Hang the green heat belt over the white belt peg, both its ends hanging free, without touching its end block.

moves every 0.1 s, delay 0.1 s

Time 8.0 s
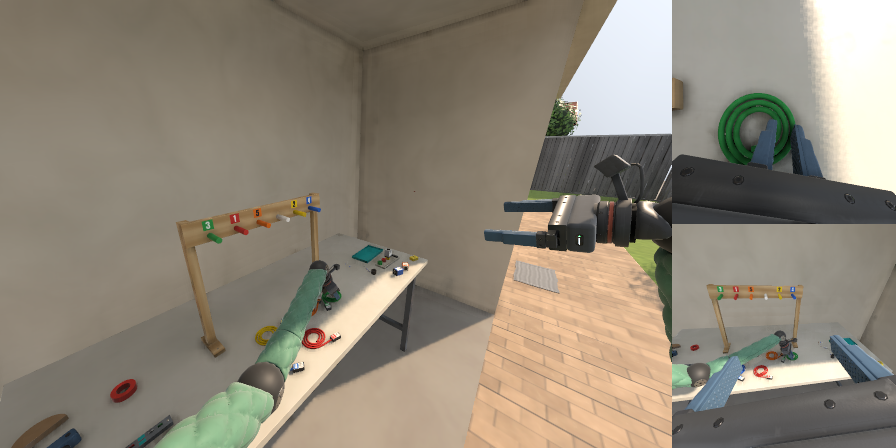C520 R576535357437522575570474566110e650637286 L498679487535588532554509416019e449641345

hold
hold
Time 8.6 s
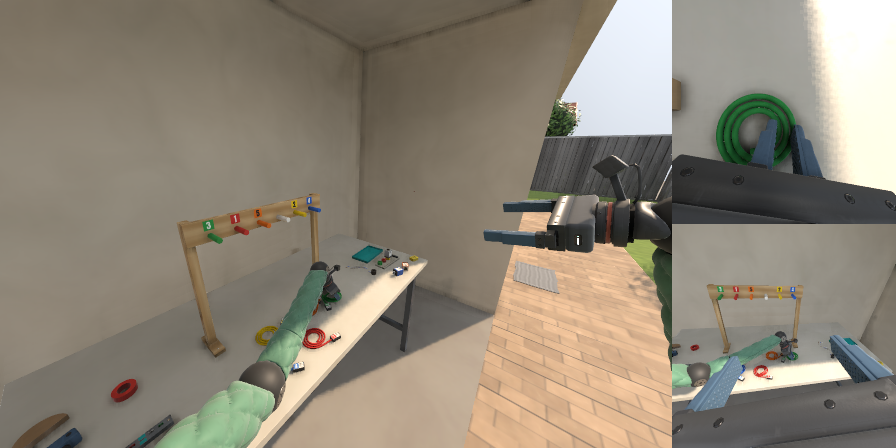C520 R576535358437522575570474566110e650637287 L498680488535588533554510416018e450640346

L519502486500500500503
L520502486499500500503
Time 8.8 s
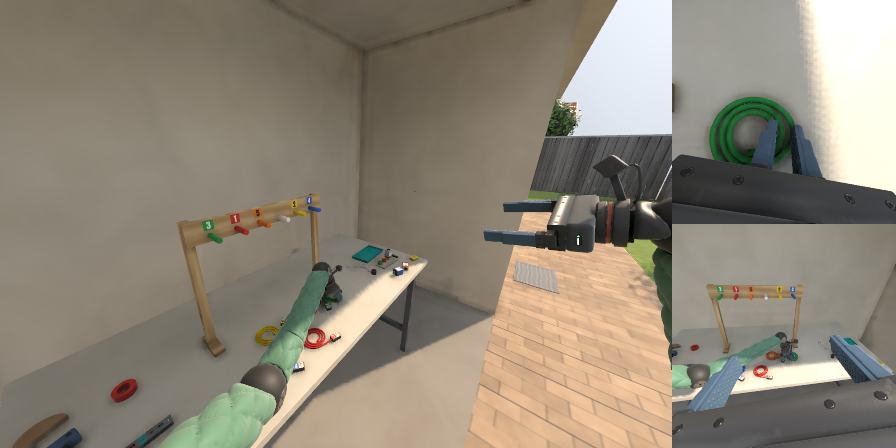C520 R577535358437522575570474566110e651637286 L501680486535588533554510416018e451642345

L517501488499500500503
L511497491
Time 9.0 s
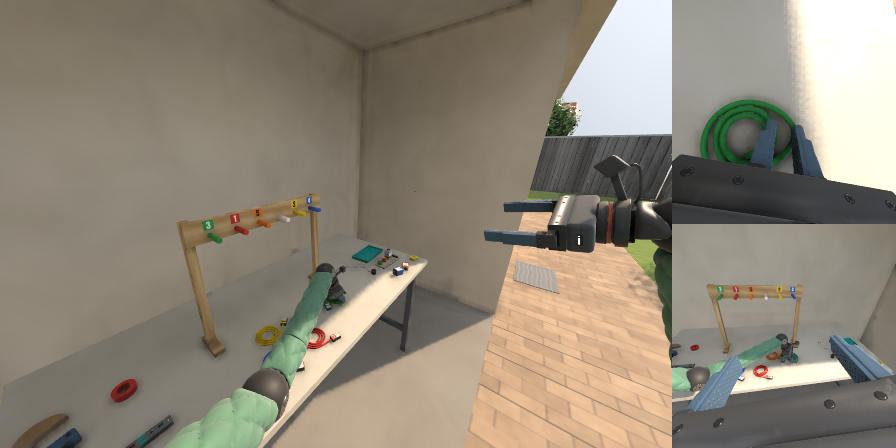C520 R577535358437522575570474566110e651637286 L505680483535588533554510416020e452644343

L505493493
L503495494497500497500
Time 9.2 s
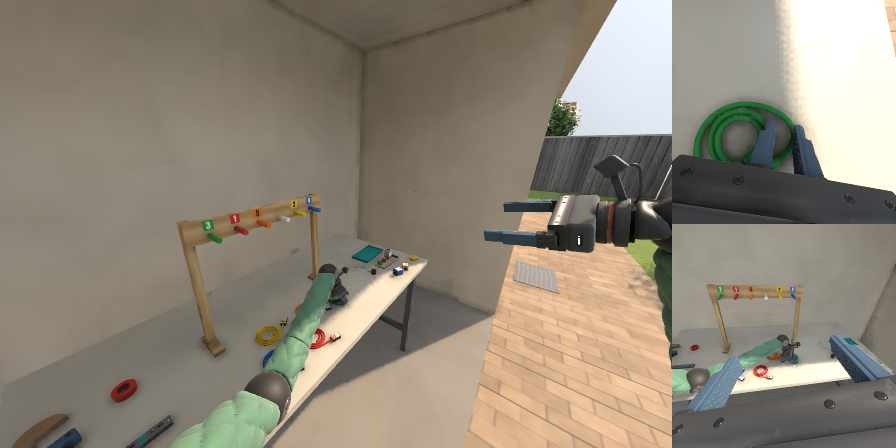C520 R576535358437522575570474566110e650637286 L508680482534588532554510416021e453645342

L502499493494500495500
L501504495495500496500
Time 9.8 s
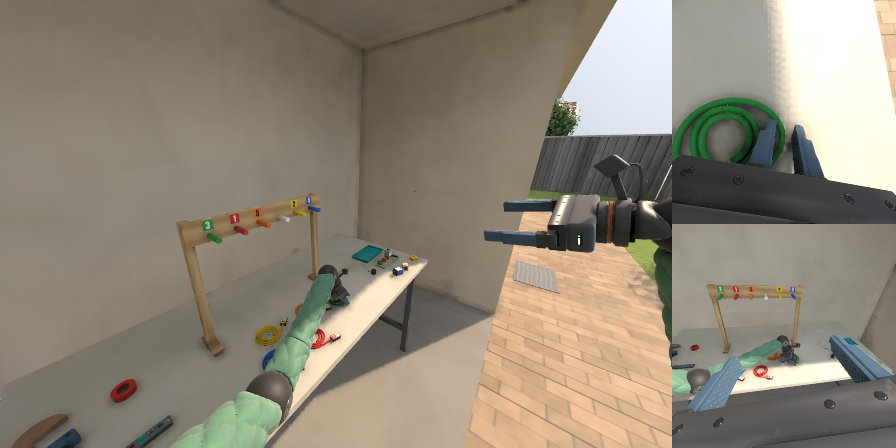C520 R576535357437522575570474566110e650637286 L509682479539588527554502416021e454645342

L499501499500500500479
hold
hold
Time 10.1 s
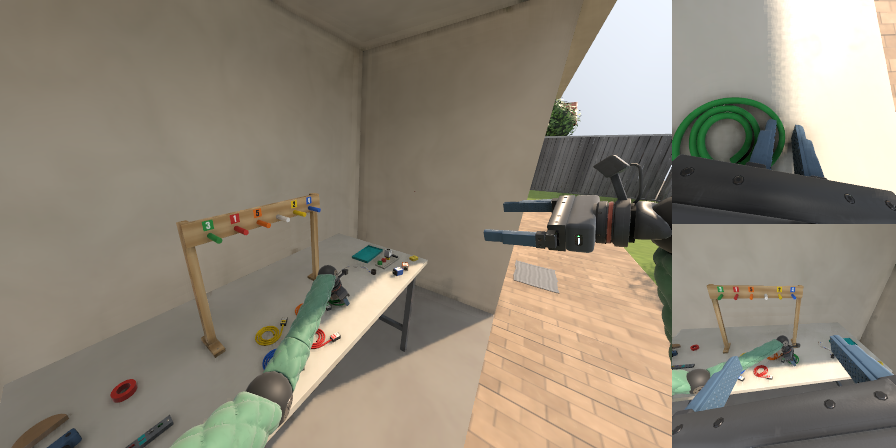C520 R576535357437522575570473566110e650637286 L509682480539588527554502416021e454645342

hold
hold
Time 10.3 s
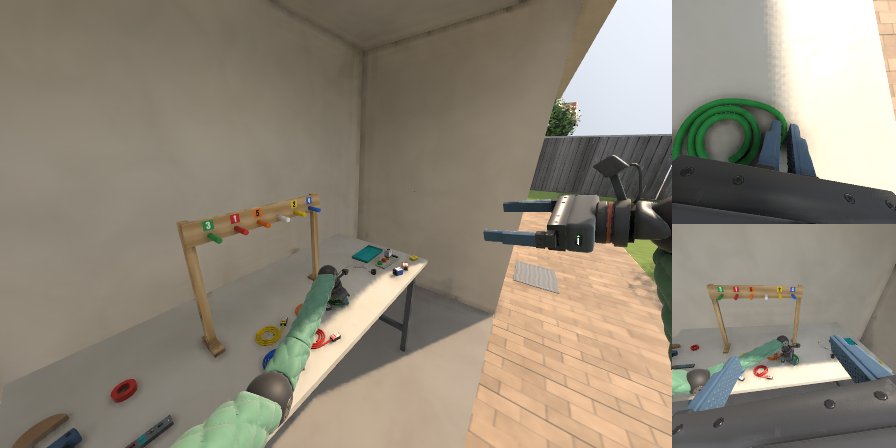C520 R576535358437522575570474566110e650637287 L509682479539588527554501416007e454645342

hold
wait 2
L498497500500500501500
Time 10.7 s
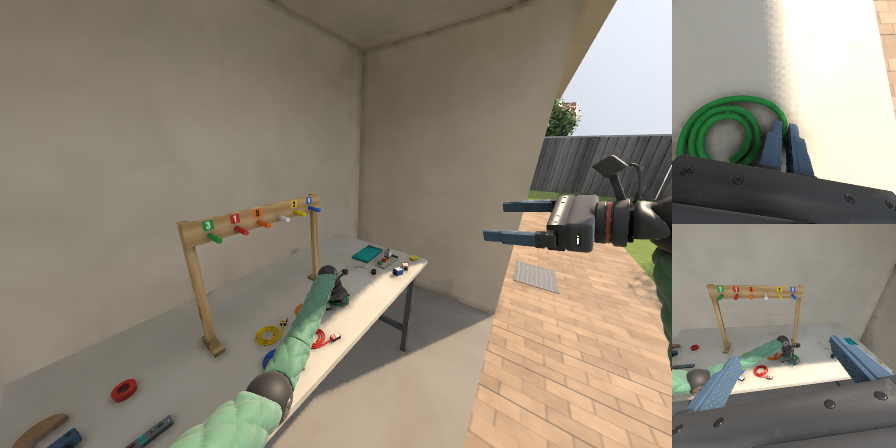C520 R576535358437522575570474566110e650637287 L509682479539588527554501416007e454644343

L498492500
L497485499501499502500
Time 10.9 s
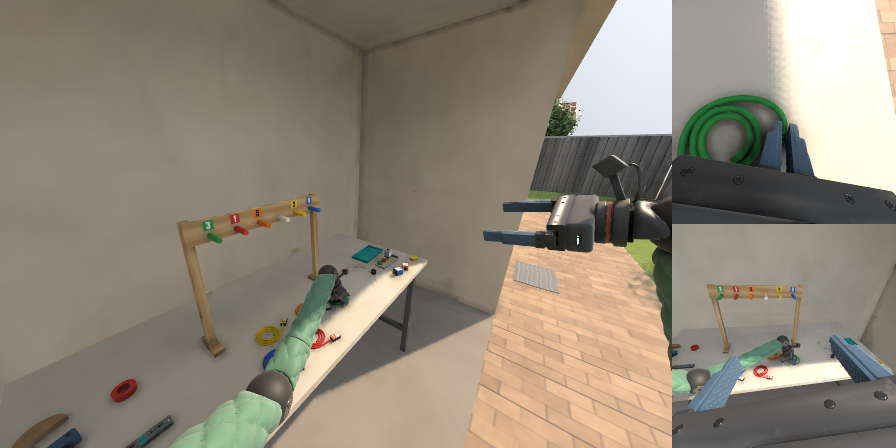C520 R576535358437522575570474566110e650637286 L509681479538589526554502416007e454644342

L497478498501499502500
L496473497501499503500
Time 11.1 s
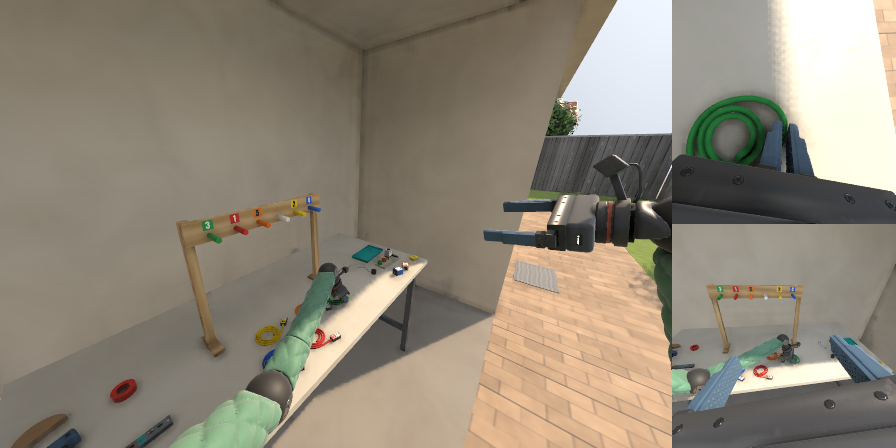C520 R576535357437522575570474566110e650637286 L509679479537589527555503417007e454644342

L494469497501498504500
L492465497501498505500
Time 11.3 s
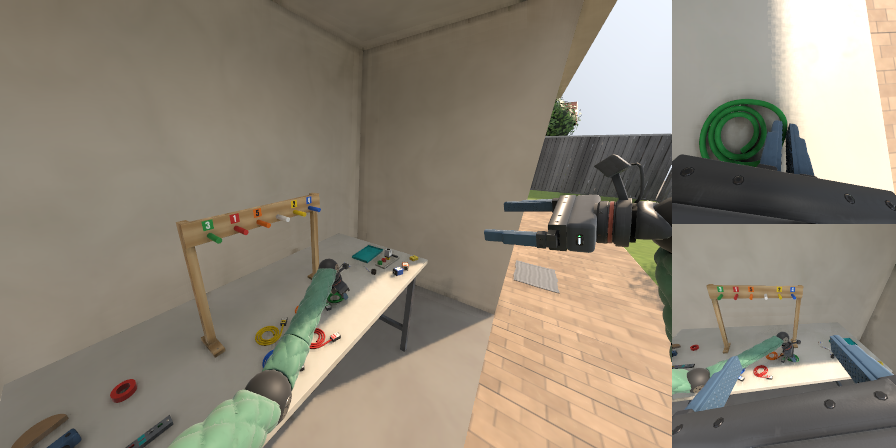C520 R576535357437522575570473566110e650637286 L508673479534590528556505417007e454644342

L490460496501498506500
L487454495502497507500
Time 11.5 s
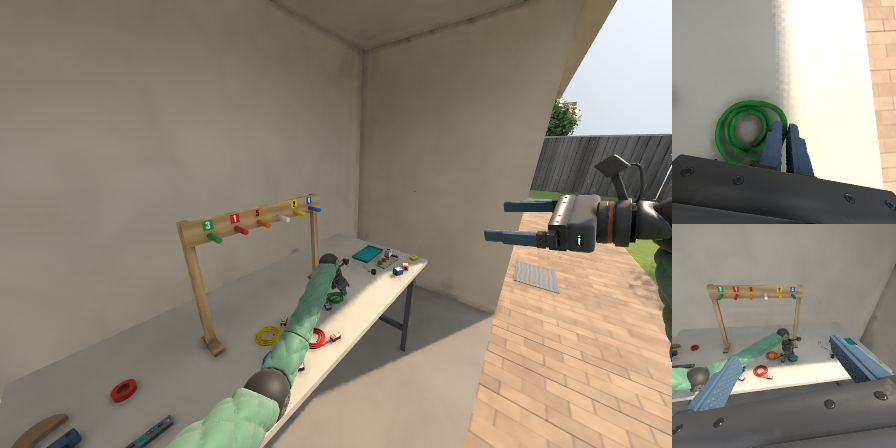C520 R576535357437522575570474566110e650637286 L506666478530591529557508418007e453643343

L485450494502497507500
L483448493502496508500
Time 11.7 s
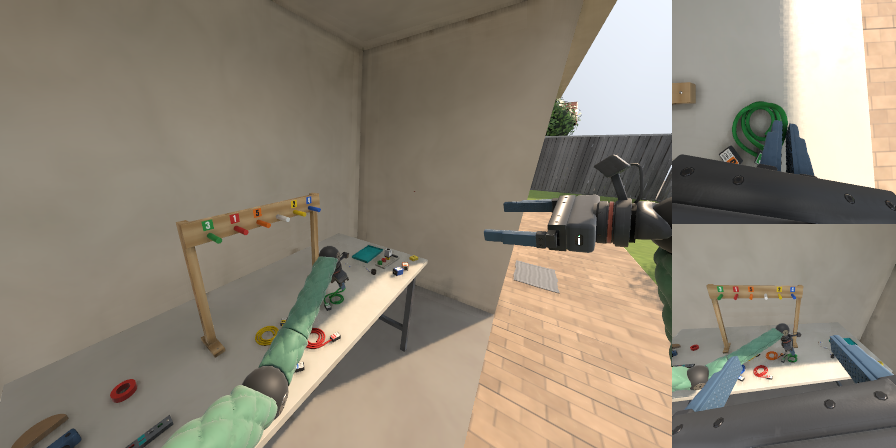C520 R576535357437522575570474566110e650637286 L503653477523592532558513420007e450642345

L482449493502496509500
L480449492502496510500
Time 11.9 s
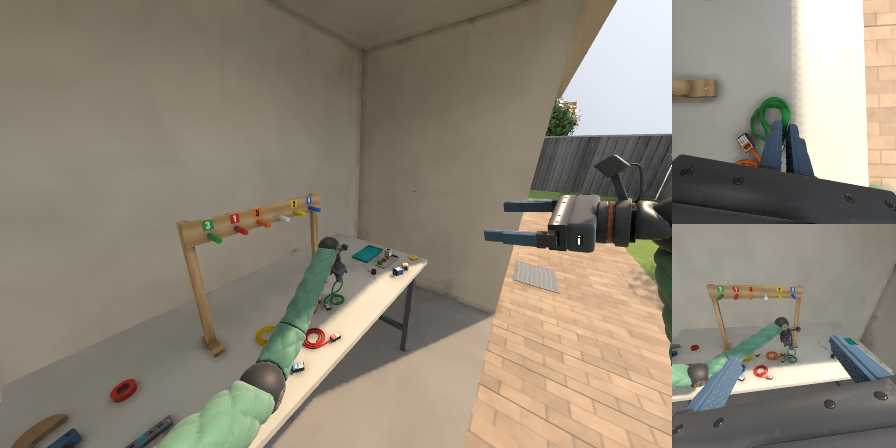C520 R576535357437522575570474566110e650637286 L500645476518592534560517422007e449641345

L478448492502496510500
L477449491502496509500e496482512
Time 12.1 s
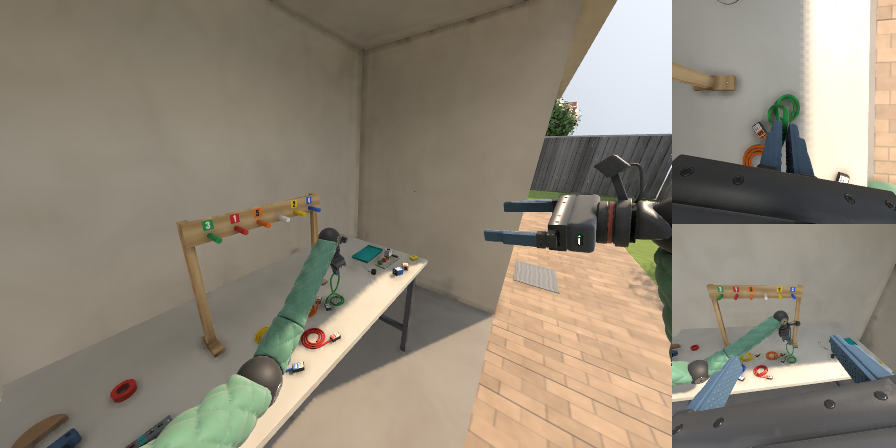C520 R576535357437522575570474566110e650637286 L495632474508593536561524424007e446637349

L478449491502496509500
L477450491502496509500
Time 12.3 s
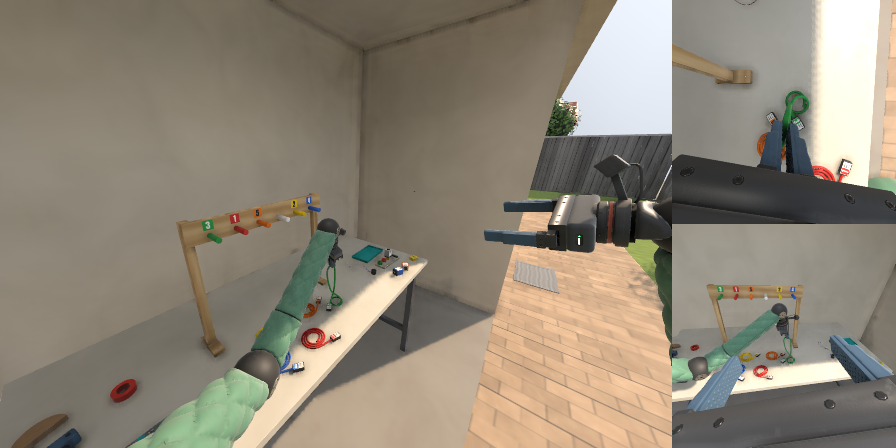C520 R576535357437522575570474566110e650637286 L491624473503593538561528426007e445635350

L476449492502496510500
L476450492502496509500
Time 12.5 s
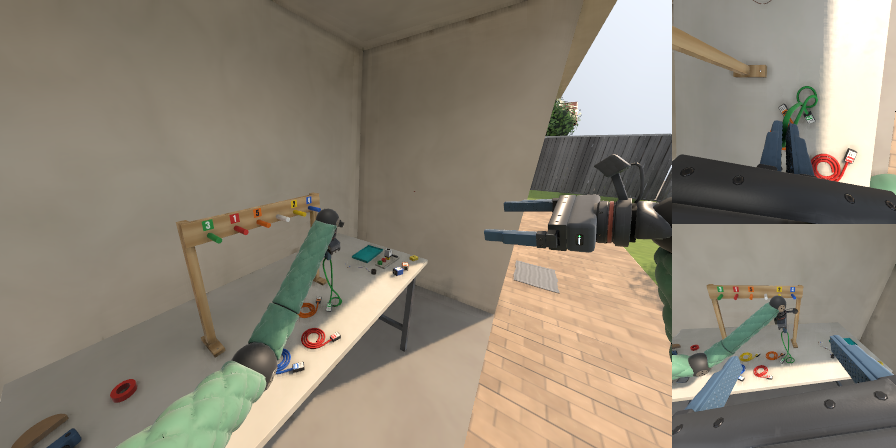C520 R576535357437522575570474566110e650637286 L486614471496592539561534428007e443632352

L476450492502496509500
L474449492502496509500
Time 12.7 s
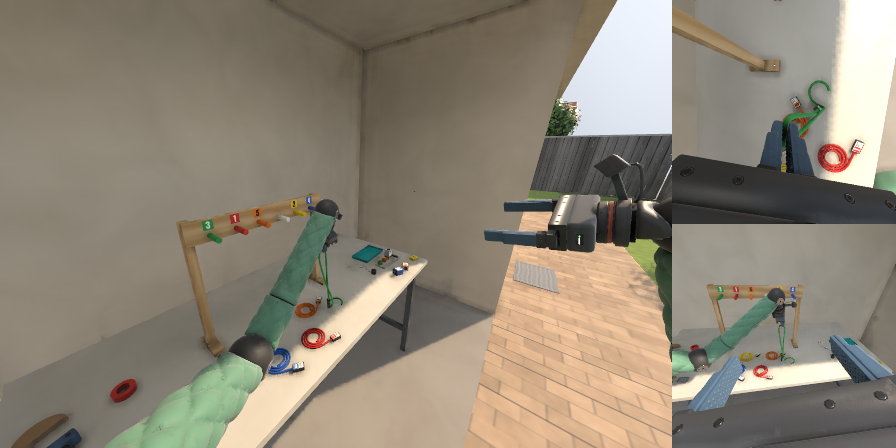C520 R576535357437522575570474566110e651637286 L482603470488591541561539431007e441627355

L475450493502496509500e486470514
L478456494502497507500e464461516
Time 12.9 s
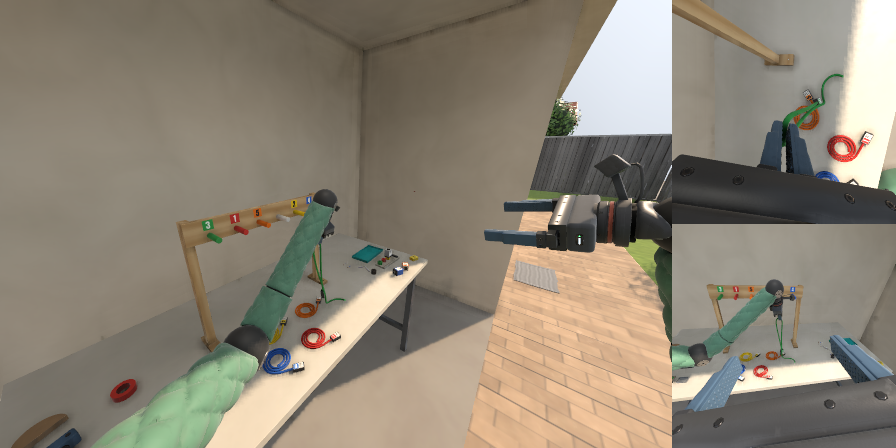C520 R576535357437522575570474566110e651637286 L477593468481589541560544433007e438622357

L481464495502498505500e443449517
L480469495501498504500e442443515
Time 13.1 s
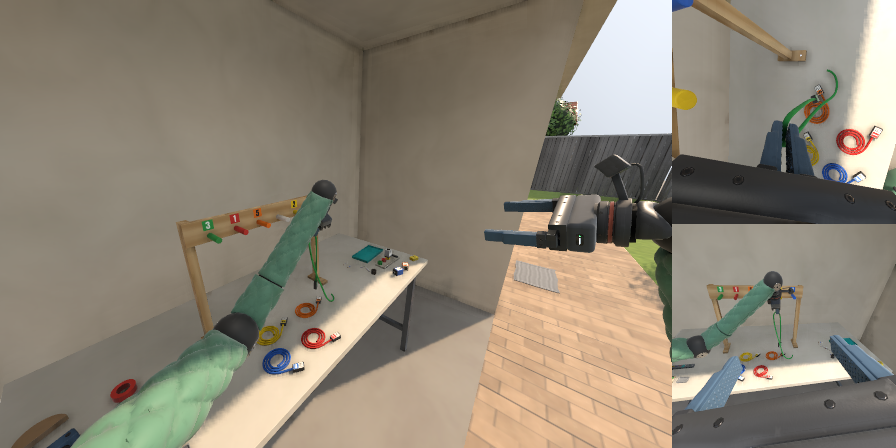C520 R576535357437522575570474566110e650637286 L473585467475587543559548435007e430615360

L480467494501498504500e451442511
L481465494501498505500e462442508
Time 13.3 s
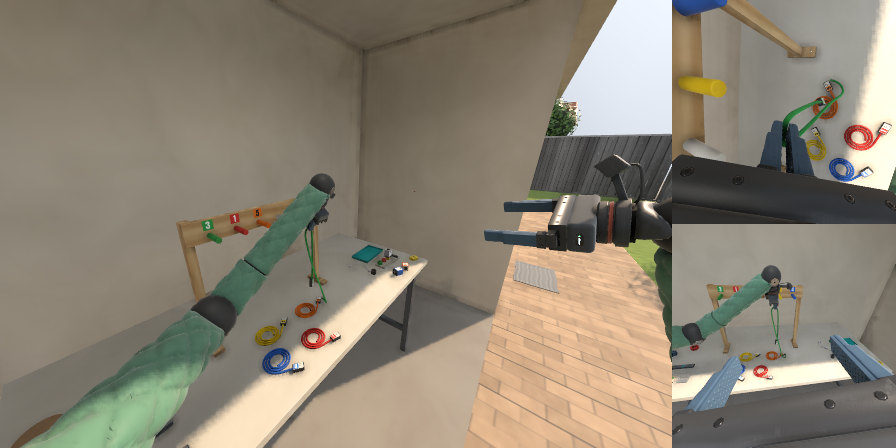C520 R576535357437522575570473566110e651637286 L468576466470585543558552437007e411597364

L482466494501498505500e471448505
L482468495501498504500e478454503
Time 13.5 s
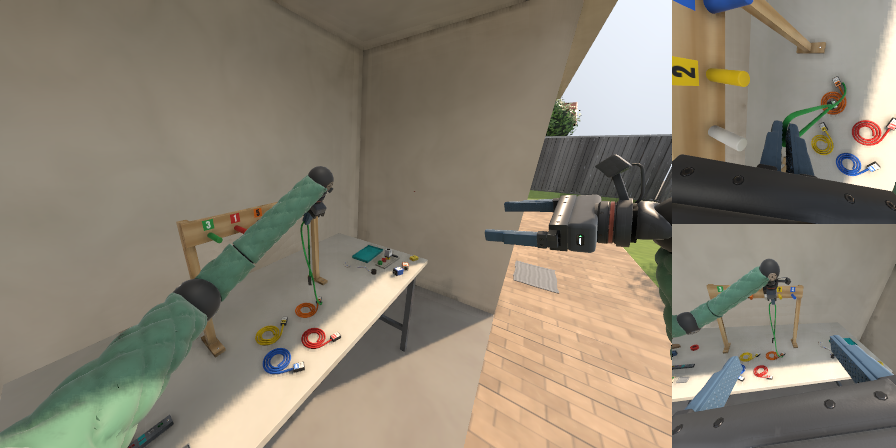C520 R577535357437522575570473566110e651637286 L465569465466583544556555439007e404586365

L485474495500498503500e485464501
L488477496500498503500e490469500
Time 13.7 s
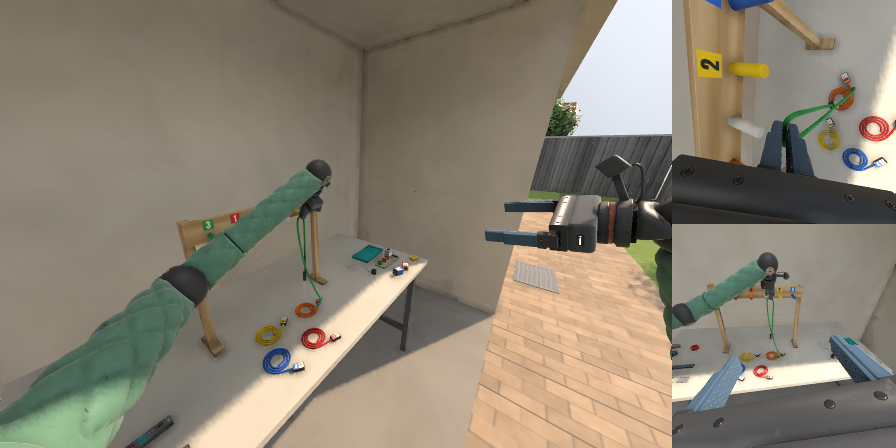C520 R577535357437522575570474566110e651637286 L462565465464582543556557439007e401582365

L491484497501499502500e496479501
L493488498501499502500e499484501
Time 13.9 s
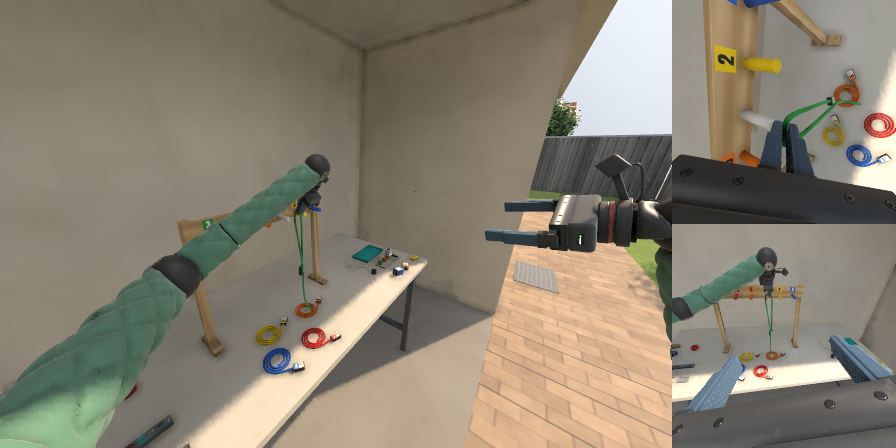C520 R577535357437522575570474566110e651637286 L460560464461581543555558440007e396572365

L496494498e502492501
L498496498e506498502
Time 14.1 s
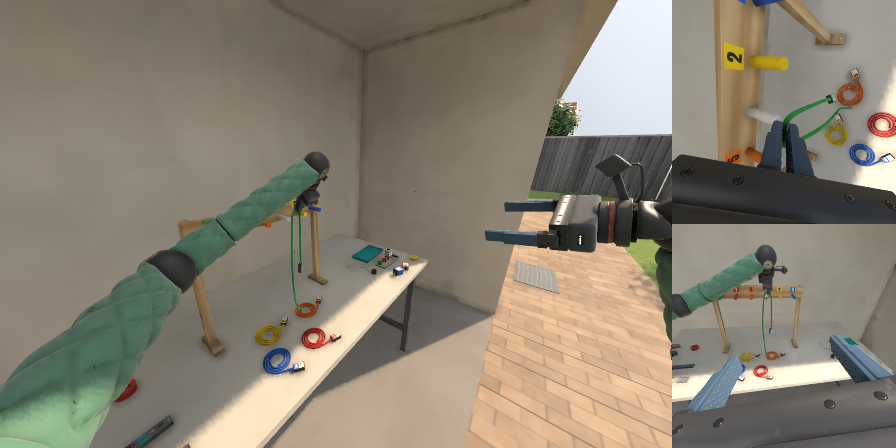C520 R577535357437522575570474566110e651637286 L459559464460581543555559441007e396571364

Le506499502
hold
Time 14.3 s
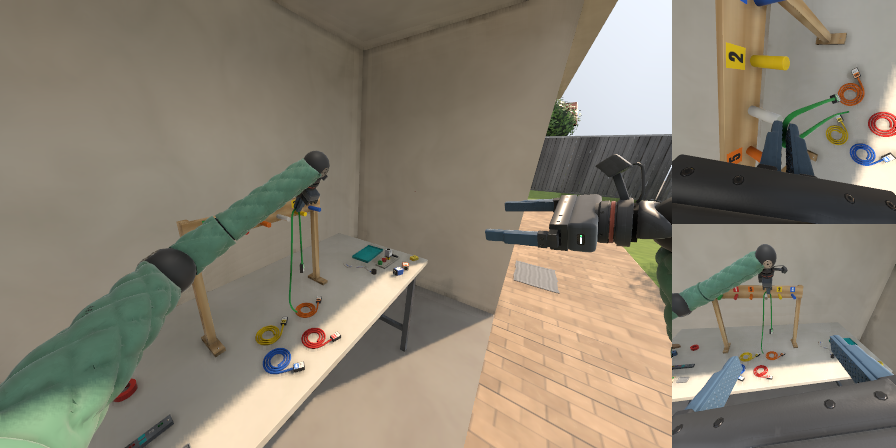C520 R577535357437522575570474566110e651637286 L459559464460581543555559441007e395570364

hold
hold
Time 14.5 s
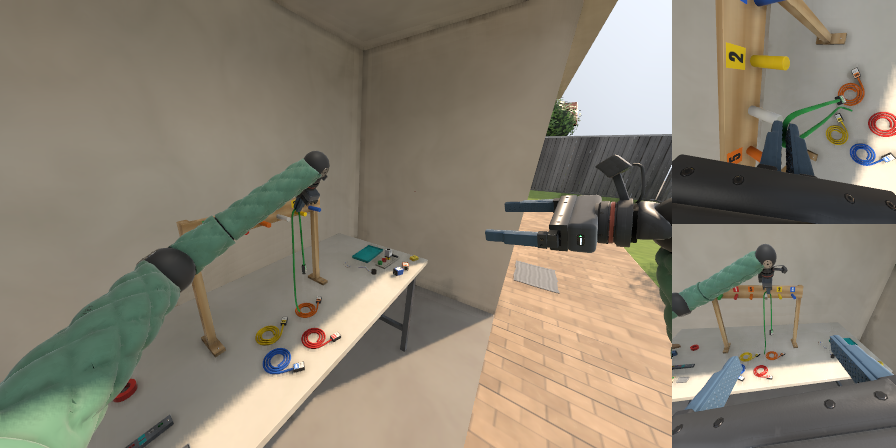C520 R577535357437522575570474566110e651637286 L459559464460581543555559441007e395570364

hold
hold
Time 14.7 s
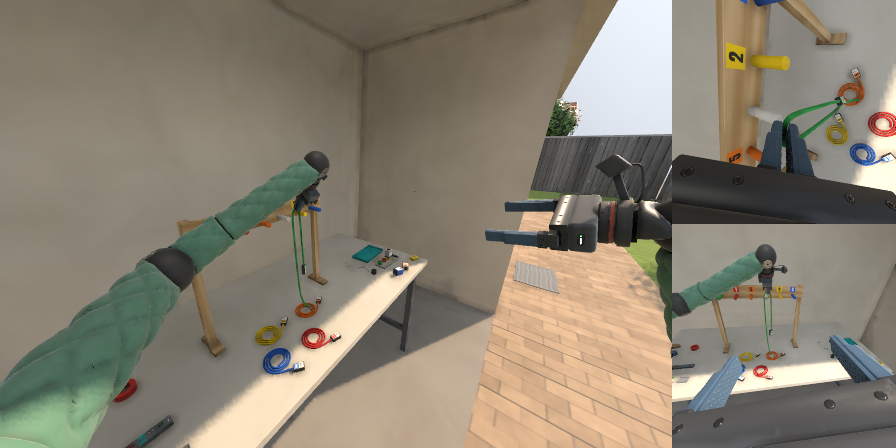C520 R577535357437522575570474566110e651637286 L459559464460581543555559441007e395570364

hold
hold
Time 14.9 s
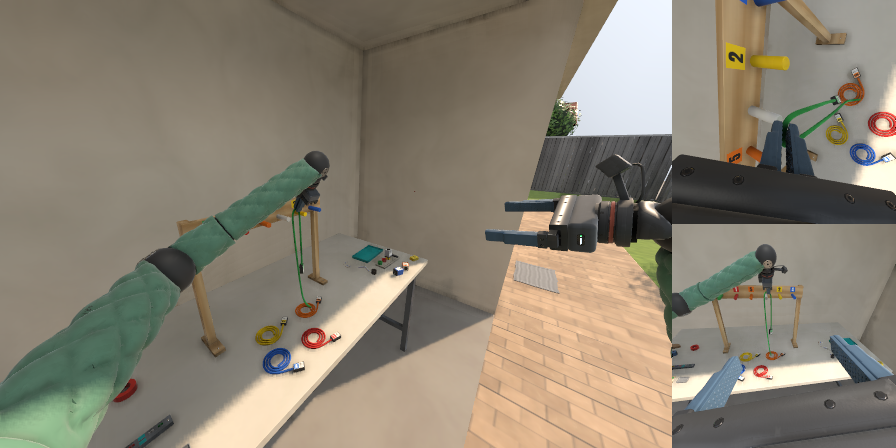C520 R577535357437522575570474566110e651637286 L459559464460581543555559441007e395570364

hold
hold
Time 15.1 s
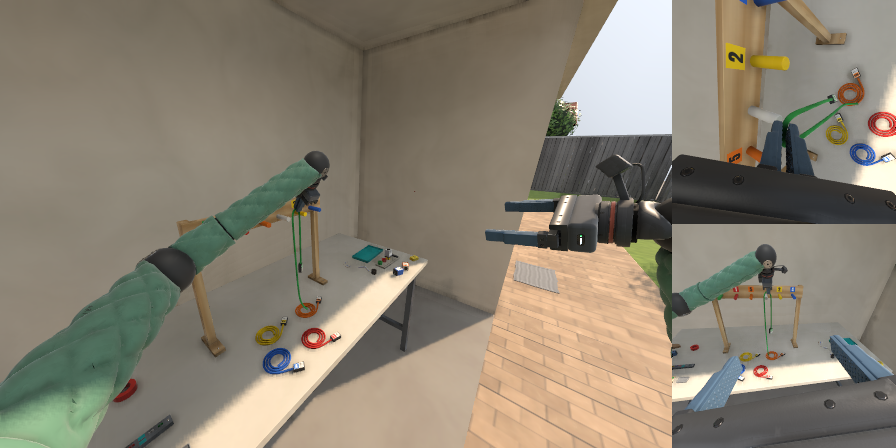C520 R577535357437522575570474566110e651637286 L459559464460581543555559441007e395570364

hold
hold
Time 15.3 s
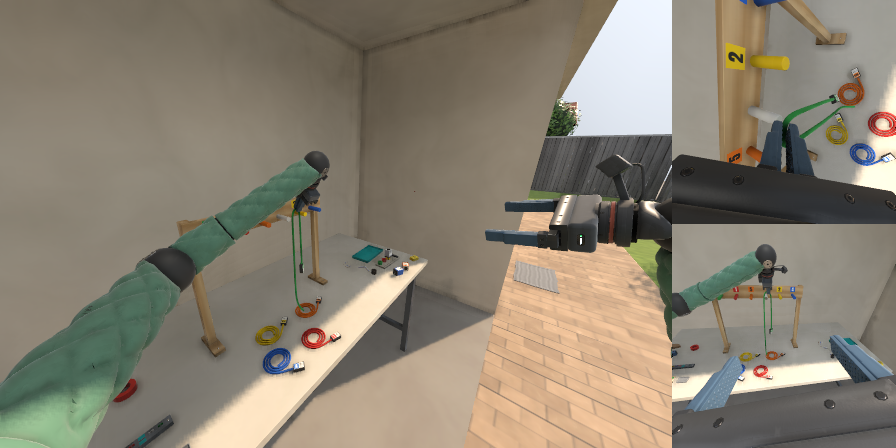C520 R577535357437522575570474566110e651637286 L459559464460581543555559441007e395570364

hold
hold
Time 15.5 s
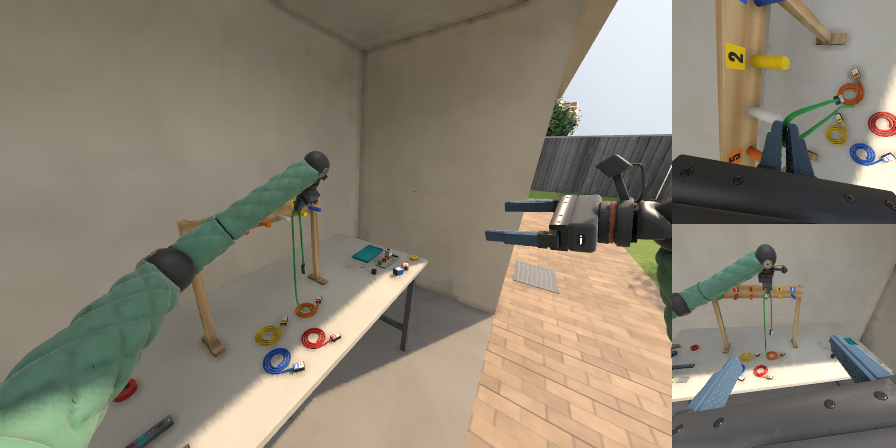C520 R577535357437522575570474566110e651637286 L459559464460581543555559441007e395570364

hold
hold
